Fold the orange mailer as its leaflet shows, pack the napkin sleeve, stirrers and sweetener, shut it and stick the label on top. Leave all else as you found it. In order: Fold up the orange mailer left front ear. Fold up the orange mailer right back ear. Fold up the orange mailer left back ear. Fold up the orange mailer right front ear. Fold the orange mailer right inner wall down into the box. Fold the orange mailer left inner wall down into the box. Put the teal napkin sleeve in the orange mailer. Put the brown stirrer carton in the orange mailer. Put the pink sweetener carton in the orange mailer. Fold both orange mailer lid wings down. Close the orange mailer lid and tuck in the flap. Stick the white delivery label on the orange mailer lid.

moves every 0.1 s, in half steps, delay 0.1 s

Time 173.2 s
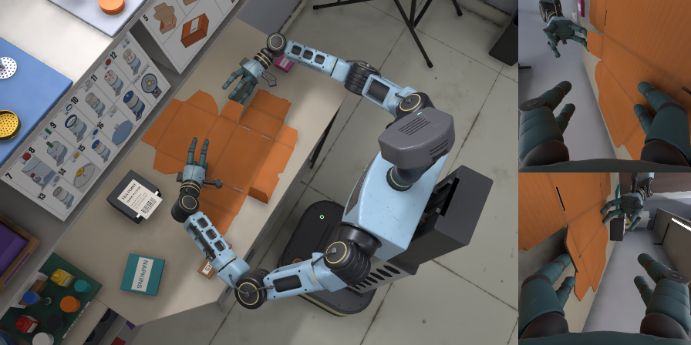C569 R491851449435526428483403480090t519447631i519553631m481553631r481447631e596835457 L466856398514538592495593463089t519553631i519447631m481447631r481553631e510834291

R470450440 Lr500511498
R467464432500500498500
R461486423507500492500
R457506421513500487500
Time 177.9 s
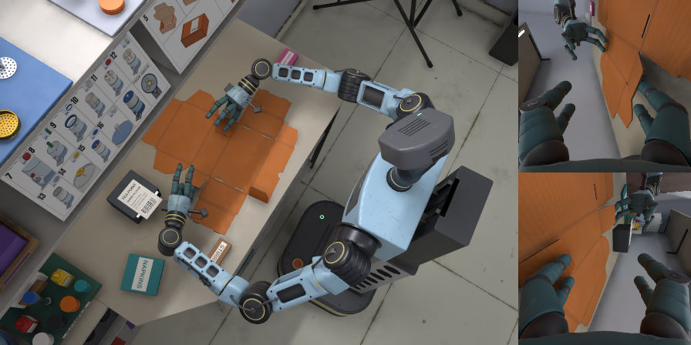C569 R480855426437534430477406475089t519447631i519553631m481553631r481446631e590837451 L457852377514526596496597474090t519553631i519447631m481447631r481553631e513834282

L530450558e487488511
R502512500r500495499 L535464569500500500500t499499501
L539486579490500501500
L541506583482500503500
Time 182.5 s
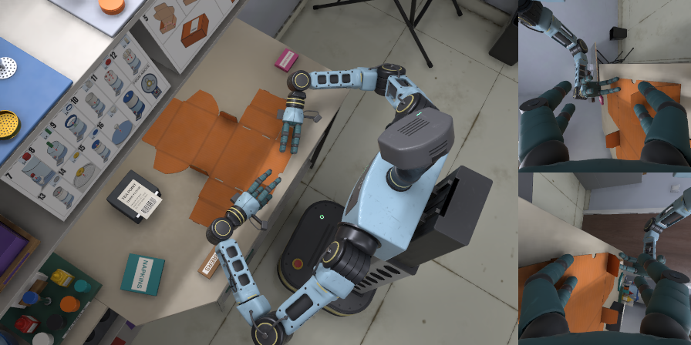C569 R537857404487538408495407463087t518450632i519553631m481553631r481450632e621840460 L521847370565527571482596480089t519553631i519447631m481447631r481553631e522831264

Rt501487497 L518542527
R502510498500500498500t501486497r500487497 L509542513496498504500
L504536504
Rt501485497r500486497 L502526500
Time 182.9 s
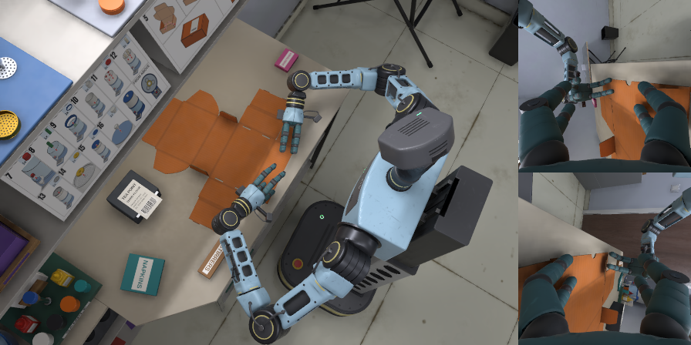C569 R537857404487538408495407463087t518449631i519553631m481553631r481449631e621840460 L524853375563534569477594475089t519553631i519447631m481447631r481553631e521834268

hold
R502510500t502485496r500485496 Lr500505500
Rt502485496 Lt500504499r500507499
Rt502484496 Lr500509499
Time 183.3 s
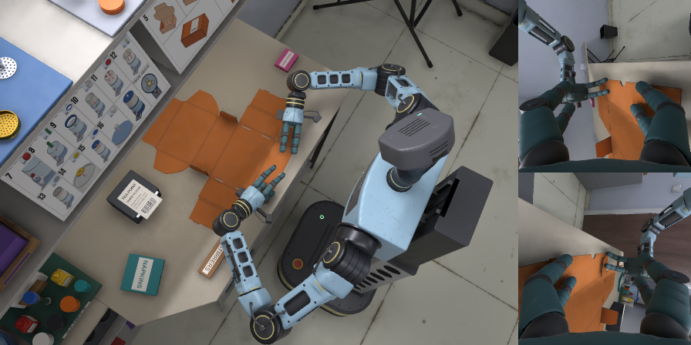C569 R537857403487538408495408462088t518449631i519553631m481553631r481448631e620839460 L524856375563535570476594474085t519549632i519447631m481447631r481547632e521834268

Rr500485496 Lt499506499r500510499
R504508502 Lt499507499r500511499
R509496515498502500500t502484496e512490507 Lr500513498
R518484531496502500500r500484496e519482513 Lt500508498r500514498
R528482554492502499500t501484495 Lt500509498r500515497
R535488571490500501500 Lr500516497
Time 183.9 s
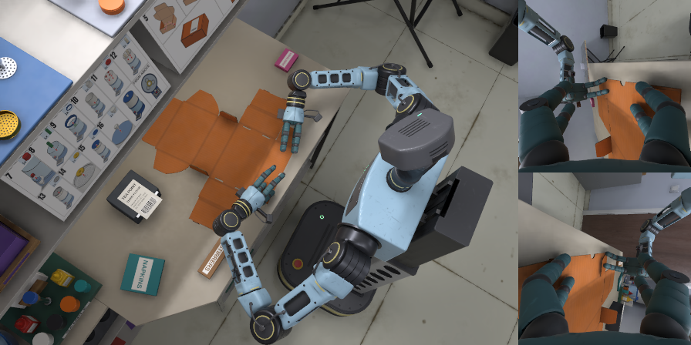C569 R538856405487537408495407463092t519445631i519553631m481553631r481444630e621838460 L524856375562535570477594474086t519550632i519447631m481447631r481547632e521834268

R539496581488500501500t499503501i500495501m500495501r500506502 Lt499509498r500516497
R541502583488500501500t499514503i500488501m500488501r500519503 Lt499510498r500517496
R540502585488500501500t499520504i500480501m500480501r500528503 Lr500518496
R541504581490500501500t500517502i500481500m500481500r500525501 Lr500518496
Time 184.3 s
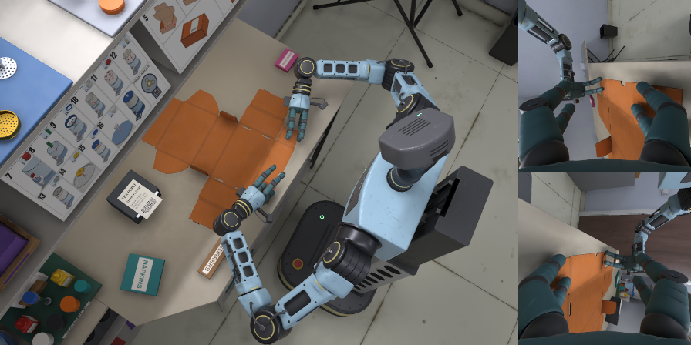C569 R543854416486532406495405468089t519443630i519549632m481549632r481444631e627836462 L524855375562535570477594474087t519551631i519447631m481447631r481549632e521834268

R534512566492500501500t500496499i500511499m500511499r500493499 Lt499510498r500519496
R525520548494500502500i500517499m500517499 Lr500520496
R510518523t500491499r500485499 Lt499510498r500520495
R500512502 Lt499510498r500521495
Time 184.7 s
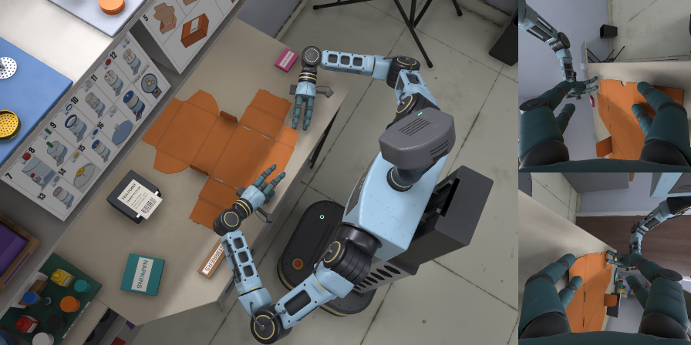C569 R548856427486527405496404473080t519450631i519546632m481546632r481454632e630834463 L524855375562535570477594474088t519552631i519447631m481447631r481550632e521834268

R493504489
R491500483 Lt499510498r500522494
R493488485
R495476488 Lt499510498r500523494
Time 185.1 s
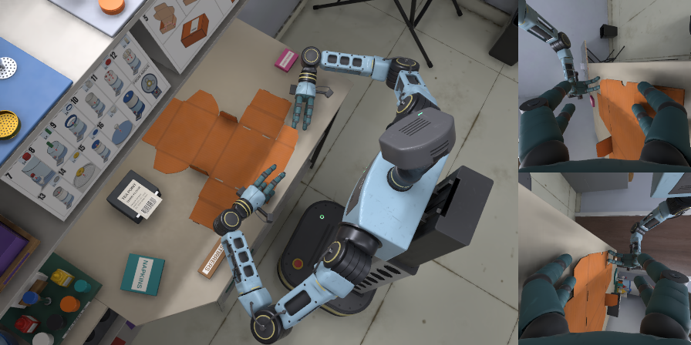C569 R548857427486526405496404474088t519448631i519553631m481553631r481448631e630835463 L524855375562535570476594474089t519553631i519447631m481447631r481550632e521834268

R493460485e499488508
R489448479r500502500e497486510 Lr500523493
R484440467e493488510 Lr500524493
R479442458r500504501
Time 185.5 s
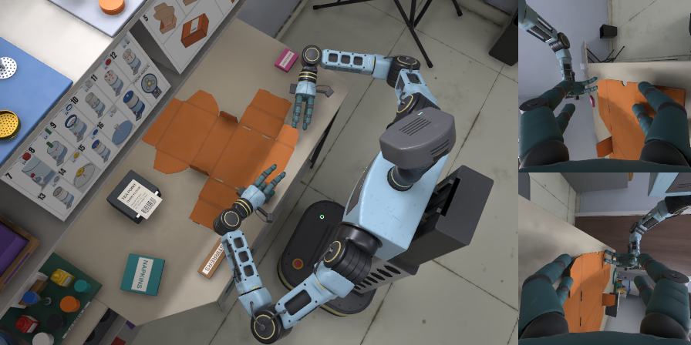C569 R547852426486527405496404473090t519447631i519553631m481553631r481444630e630833464 L524855376562535570476594474089t519553631i519447631m481447631r481551632e521834268

R480456463r500505501 Lt499510497
Lr500525492
Rr500502501
hold
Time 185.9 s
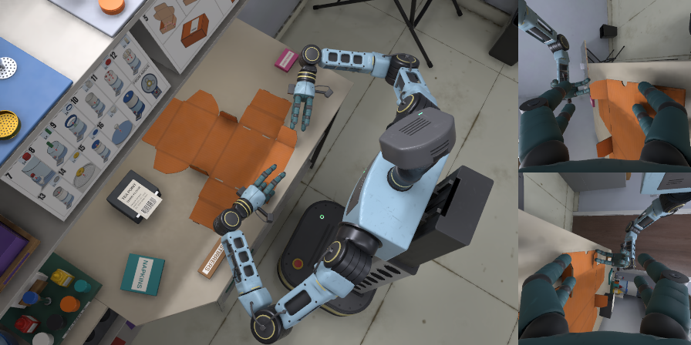C569 R545845421486527405496404473090t519447631i519553631m481553631r481448631e628832464 L524855376562535570476594474089t519553631i519447631m481447631r481551632e521834268

Rr500500501 Lr500526492
Rr500499500 Lr500526491
R502500502 Lr500527491
R513504521
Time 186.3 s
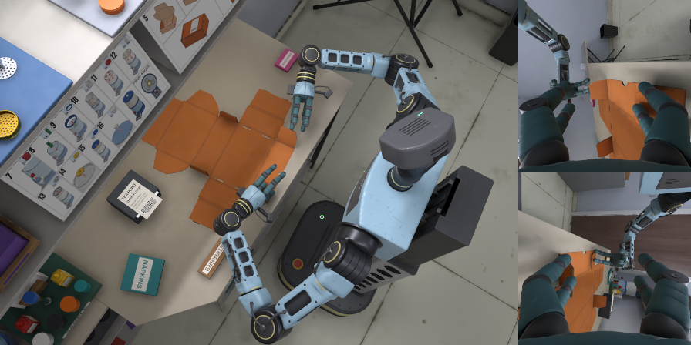C569 R545844420486527405496404474090t519447631i519553631m481553631r481449632e628832464 L524855376562535570476594474090t519553631i519447631m481447631r481551632e521834267

R523512542r500498500 Lr500527491
R527546552 L500510500t499509498
R523574546 Lr500528490
R507570515
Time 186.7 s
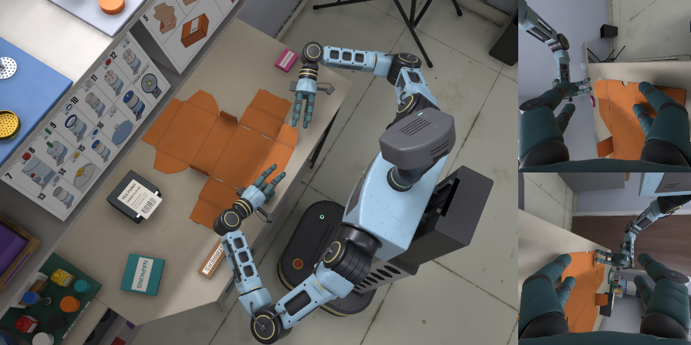C569 R547846425486526405496404474090t519447631i519553631m481553631r481447631e630832465 L524855376562535570476594475090t519554631i519447631m481447631r481551631e521834268

R491542483 Lr500528490
R482498465 Lr500528490
R481462459e492496503 Lt499508498
R477444456e491490507 L498510498t499507498
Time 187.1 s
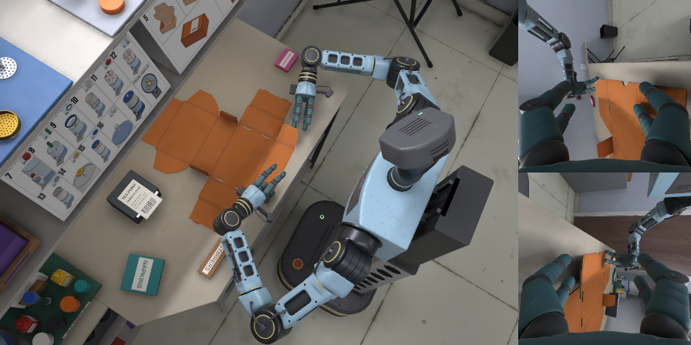C569 R548854425486526404496403474090t519447631i519553631m481553631r481446631e630835463 L524855376562535570476594474091t519554631i519447631m481447631r481552631e521834268

R475440452 Lr500529490
R470450442
R464464433r500502500
R461486423508500499500 Lt500506499
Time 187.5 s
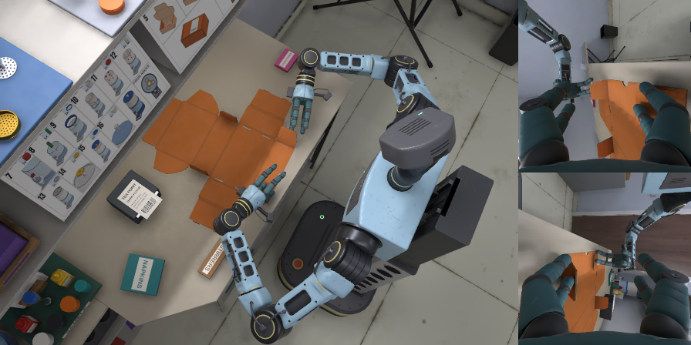C569 R544846418486527405496404474090t519447631i519553631m481553631r481445631e628834464 L524855376563535570476594475091t518555631i519447631m481447631r481552631e521834268

R459506417518502497500
R463528421r500503500 L498510498
R467544432r500503500 Lt500505499r500529489
R475550450 L500508500
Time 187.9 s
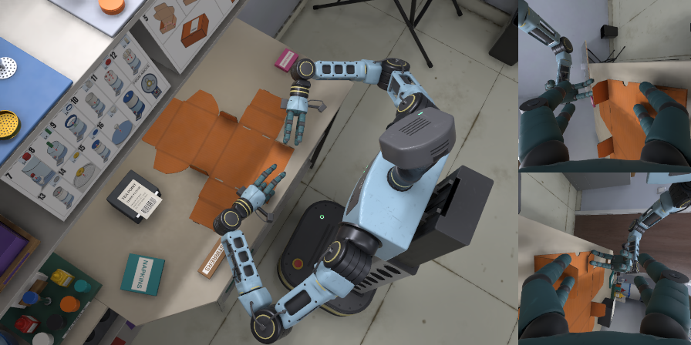C569 R538845406486533407495406467090t519447631i519553631m481553631r481446631e622836462 L524855376563534570477594475091t519555631i519447631m481447631r481552631e521834268

R484550469r500502500
R491540483500500500500 Lt500504499r500530489
R498526498 L496504496
R511498519r500499500 L487488479t500503500
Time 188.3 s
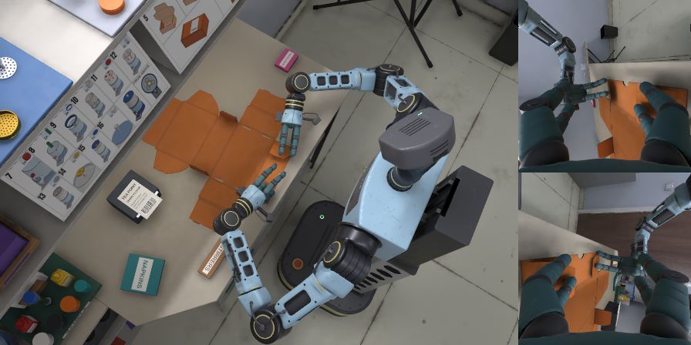C569 R535853399486534407495406466090t519447631i519553631m481553631r481449631e619840459 L524854376563534570476594475091t519555631i519447631m481447631r481553631e521834268

R523472544 L475468456498502500500
R539460571504500498500r500497500e540458533 L461460423t499500500e499444450
R548460593506502498500e550448535 L450460402496500502500t500496500r500519491
R543470611506506498500r500497500e550448531 L435470399496494504500r500506497
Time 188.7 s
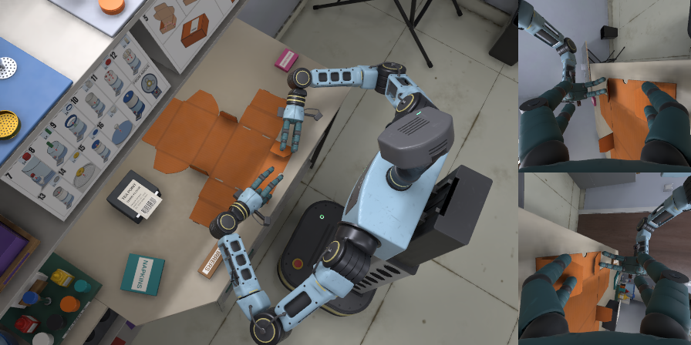C569 R538851405486535407495406466090t519447631i519553631m481553631r481449631e622838461 L521851371563535569476594474094t518558631i519447631m481447631r481573625e521831264

R528480622504514500500r500499500e542456525 L420480412496486504500t500497500r500485506
R501492628500524500500 L406496440498476502500r500477508
R479500629500534502500 L394508465498466500500r500478507
R463506630498540502500 L389516483500460500500r500486504
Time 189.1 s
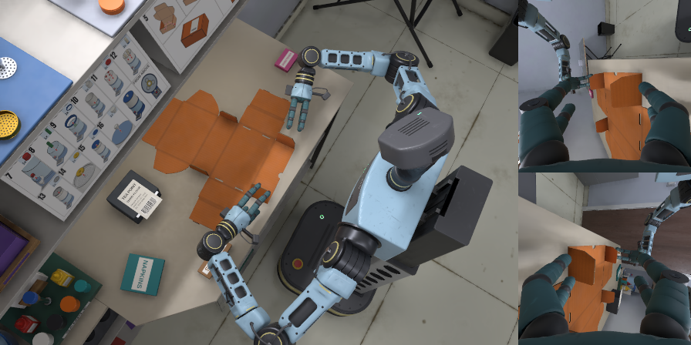C569 R542847423480537409492407464090t519447631i519553631m481553631r481447631e629830466 L510848356558538572476593471090t518554631i519447631m481447631r481568627e523820255

R457510627498544502500 L386520490500458500500r500493502
R455510627498544502500 L388520492500456502500
R455512627498544502500 L388522494500456502500
R455512627498544502500 L386522494500456502500
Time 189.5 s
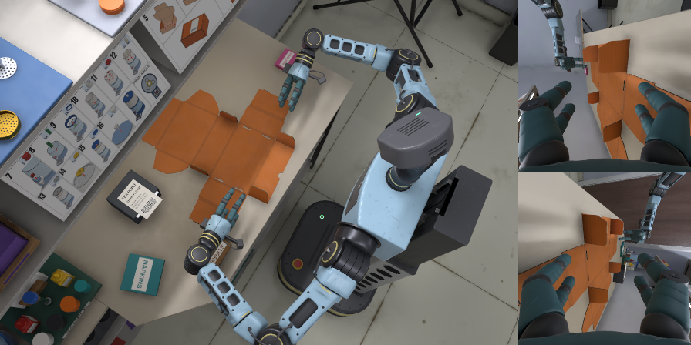C569 R534848443461536415485407468090t519447631i519553631m481553631r481447631e629829466 L492851354542537583484593466090t518553631i519447631m481447631r481554631e523820255

R456510621498544502500e474498504 L392524495500458500500
R468508590 L420528497500468500500
R483504551500520500500 L454532497
R493502522 L480526497
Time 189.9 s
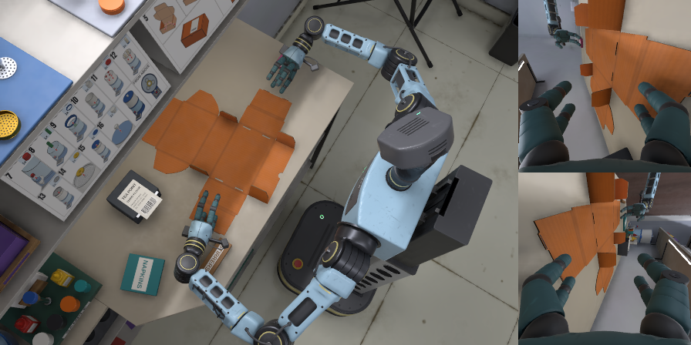C569 R527850462443534425479406473090t519447631i519553631m481553631r481447631e626829467 L475854353523537590491593464090t518553631i519447631m481447631r481554631e522823257

L496516498
hold
R500500500 L500506500t500503500
Lt500504500r500505499
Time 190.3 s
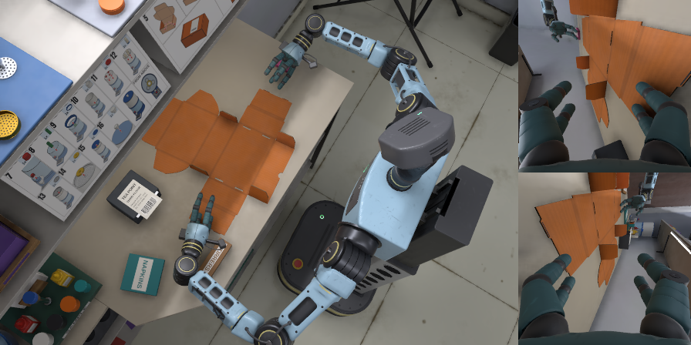C569 R526850465440534427478406473090t519447631i519553631m481553631r481447631e625829467 L472857353519538591492593463086t518550631i519447631m481447631r481549632e523825258

Lt500506500r500506499
R500502500498500502500 Lr500507499
R500518500493500508500 Lt500507499r500508498
R500534502487498511500 Lt500508499r500508498
R500542502487498511500 Lr500509498
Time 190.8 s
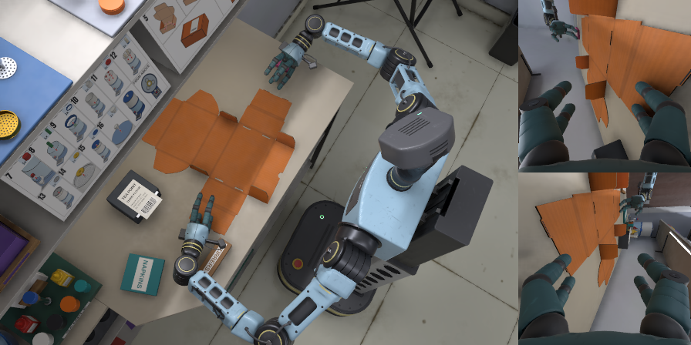C569 R526852465440532427480405475090t519447631i519553631m481553631r481447631e625830466 L472857353519538591493593463086t519550632i519447631m481447631r481549632e522825258

R498538500 Lt500509498r500509498
R496526494 Lt500509498r500510498
R493514487 Lt500510498
R491504481 Lr500510498
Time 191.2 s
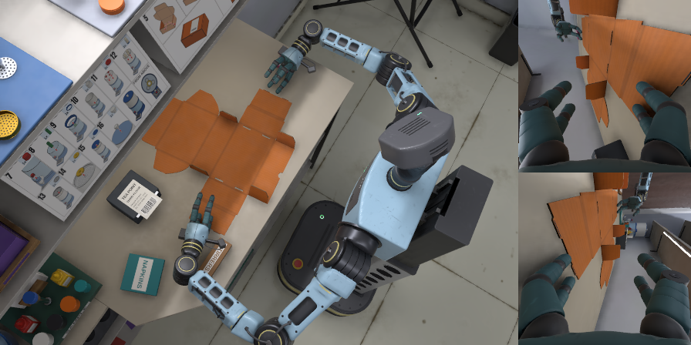C569 R525857465439526425484403480089t519447631i519553631m481553631r481447631e622833464 L472857353519538591493593463087t519551631i519447631m481447631r481551631e522825258

R489500479 Lt500510498r500511498
R491488483
R493474487 Lt500511498r500511498
R491454481 Lr500511498
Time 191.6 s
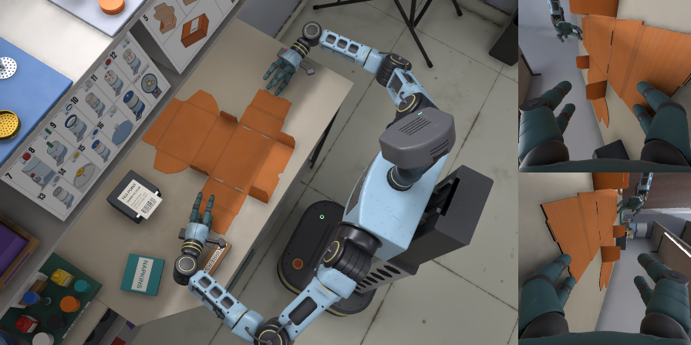C569 R524856463439526425483404479091t519446631i519553631m481553631r481447631e622834464 L472857353519538591492593463088t519551631i519447631m481447631r481551631e522825258

R486440471t500502500 Lt500511498r500511498
R477434452 Lr500511498
R472434444t500506501e508488507 Lr500511498
R484442469t500508502 Lt500510497
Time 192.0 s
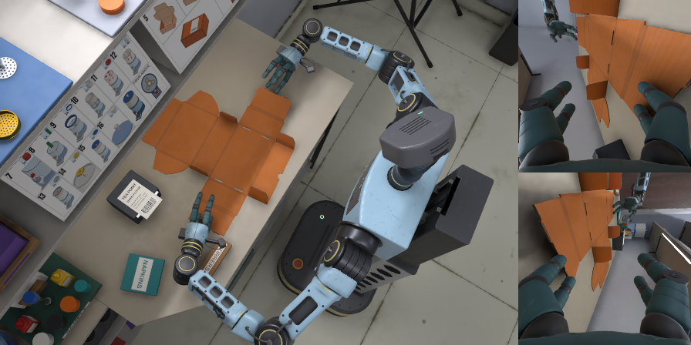C569 R523848459440528425483404478095t518441629i519553631m481553631r481447631e624832465 L472856353519538590492592462089t519553631i519447631m481447631r481553631e522824258

R503454508t500508502
R519480539t500507502
R527504552t500501500 Lt500511497
R521514540t500498500 Lr500512497
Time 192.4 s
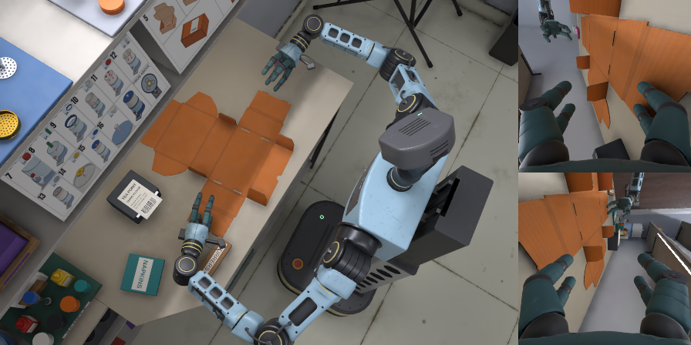C569 R523842460440527425483404479087t518450632i519553631m481553631r481447631e624830466 L472857353518538591492593463088t519552631i519447631m481447631r481552632e522824258

hold
R504506506t500498500
Lt500511498
hold
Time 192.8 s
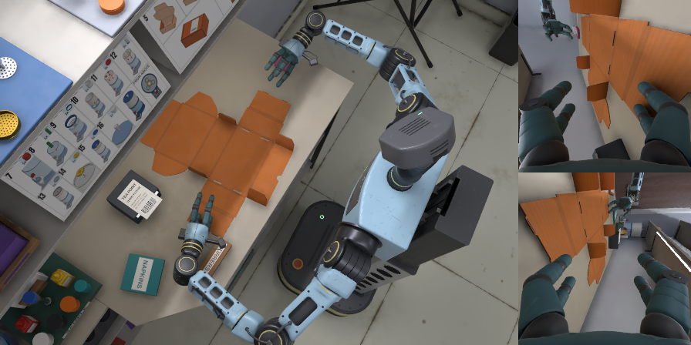C569 R525844464439526425484403480089t518447631i519553631m481553631r481447631e624830466 L472856353518538591492592463089t519553631i519447631m481447631r481553631e522824258

Lr500512497
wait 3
R496500498
Lt500512497
hold
hold
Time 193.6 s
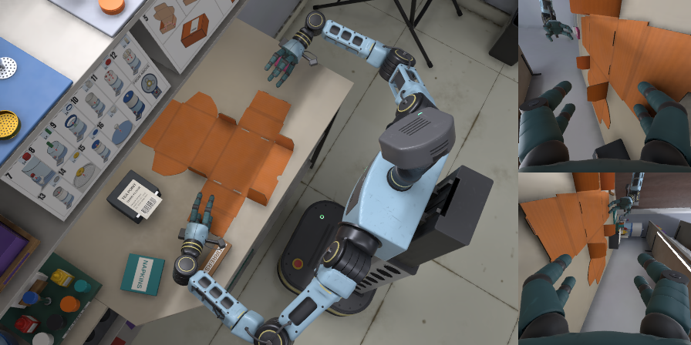C569 R525844464439526425484403480089t518447631i519553631m481553631r481447631e624830466 L472856353519538591492592463089t519553631i519447631m481447631r481553631e522824258

hold
R500520498
R498542496 Lr500512496
R498560496500502500500
R498564496
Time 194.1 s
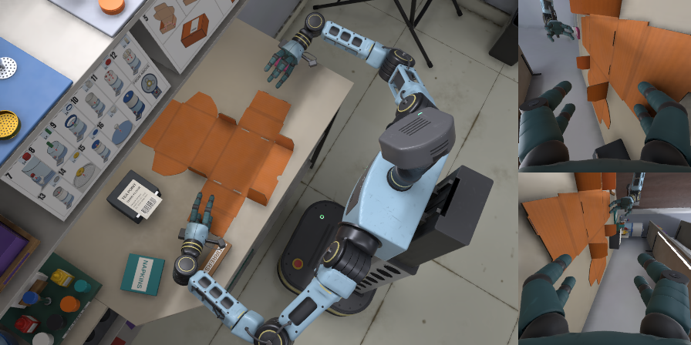C569 R525846463439526425484403480089t518447631i519553631m481553631r481447631e624831466 L472856353519538591492592463089t519553631i519447631m481447631r481553631e522824258

R498556496 Lr500512497
R498548496
R495530490
R493516485
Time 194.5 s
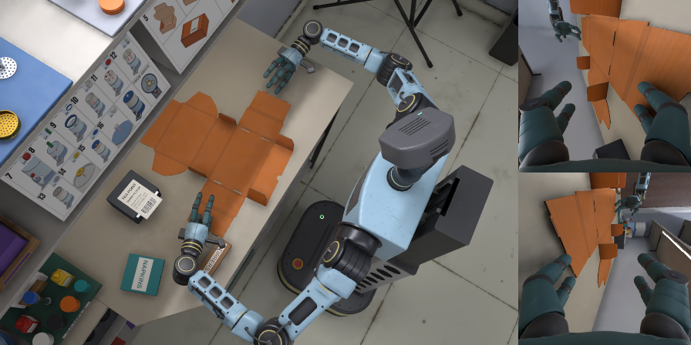C569 R524855463439526425484403480089t518447631i519553631m481553631r481447631e623834464 L472856353519538591492592463089t519553631i519447631m481447631r481553630e522824258

R491506481
R489500479e502498502 Lr500512498
R491488483
R493474485t500498499r500498500
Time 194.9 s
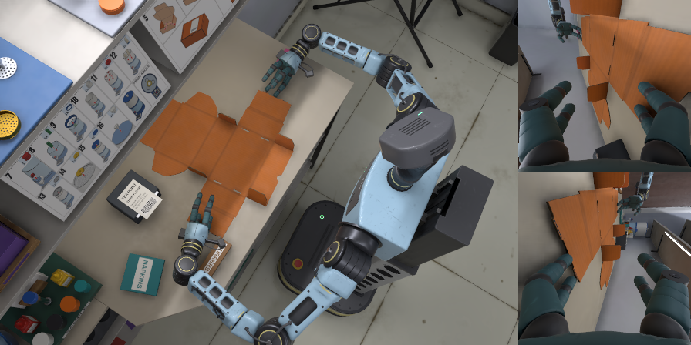C569 R523857461439526425484403480088t518449632i519553631m481553631r481448631e622835463 L472856353519538591492593463089t519553631i519447631m481447631r481553631e522824258

R489454481
R486440471t501500500
R477434454t501502501
R474434446t501503501
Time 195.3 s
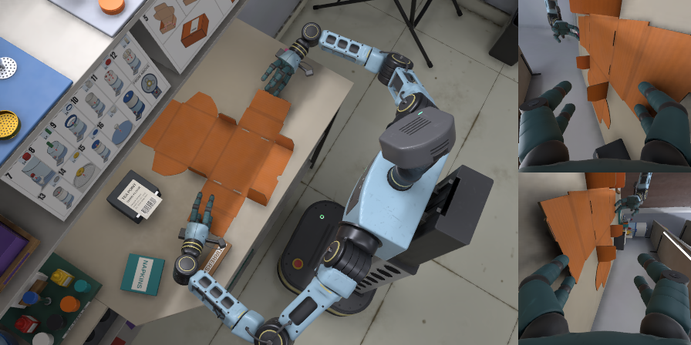C569 R523852459439527426483404479093t518444630i519553631m481553631r481447631e624833465 L472856353518538591492592462090t519553631i519447631m481447631r481554631e522824258

R484442469t501504501 Lt500511498r500511498
R502456504t501504501 L502514500502500498500
R518482535 Lr500510498
R525506548
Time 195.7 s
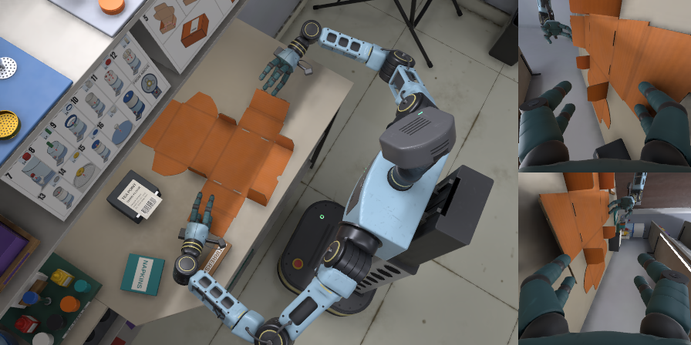C569 R521843455439528426483404478090t519447631i519553631m481553631r481446631e624831466 L472856353518538591492592462089t519553631i519447631m481447631r481553631e522824258

R519516539
Lr500512497
Rt500499500
R502500500
